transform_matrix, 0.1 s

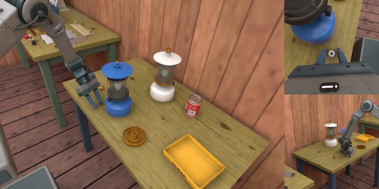R 559 79 17, 16 -52 -84, -95 -31 1, 37. Base. Camera 257 -586 661, 52 58 -63, 77 -64 5
matrix: 0.264 -0.951 0.159 0.559 -0.798 -0.308 -0.517 0.079 0.541 0.010 -0.841 0.017; gripper: 0.037
base: 0.000 0.000 0.000

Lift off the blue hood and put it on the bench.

matrix: 0.264 -0.951 0.159 0.559 -0.799 -0.308 -0.517 0.079 0.541 0.009 -0.841 0.021
